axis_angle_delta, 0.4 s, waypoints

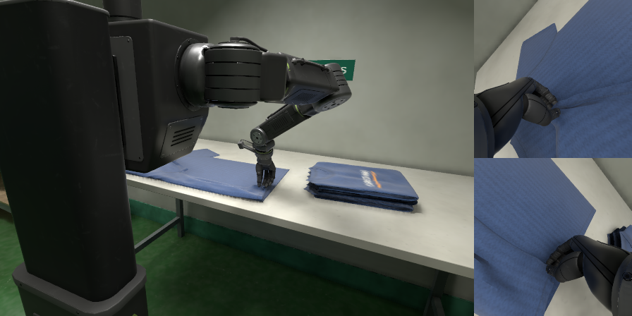R 516 -129 25, -37 1 -93, 93 -3 -37, 0, tips 13 38 102, 18 49 105, 3 47 104, -11 44 102, -24 46 92. L 629 362 25, -28 1 -96, -96 3 28, 0, tips 13 -36 102, 18 -49 105, 3 -48 104, -10 -44 102, -24 -46 92. Base. Camera -351 -393 408, 88 36 -30, 39 -92 1

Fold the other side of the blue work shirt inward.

right position: 0.7 -0.1 0.2; rotation: 0.01 -1.00 0.00 4.9; gripper: 0.1; thumb: 0.0 -0.6 0.1; index: 0.0 0.1 -0.1; middle: 0.0 0.4 0.0; ring: 0.0 0.7 0.0; little: 0.0 0.5 0.0
left position: 0.8 0.0 0.3; rotation: -0.08 -1.00 0.00 3.2; gripper: 0.2; thumb: 0.0 0.5 0.1; index: 0.0 -0.1 0.0; middle: 0.0 -0.3 0.0; ring: 0.0 -0.7 0.0; little: 0.0 -0.7 0.0
base: 0.0 0.0 0.0
